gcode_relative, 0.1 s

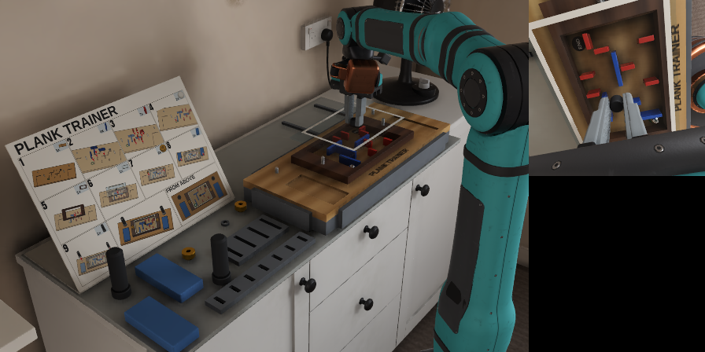R 600 -92 142, 1 0 -100, -91 -41 -1, 17. Camera -563 661 792, 79 -35 -50, -42 -91 -3

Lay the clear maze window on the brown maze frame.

G91 G1 X0.3 Y0.4 Z-2.8 A0.0 B0.0 C0.0 S0.0
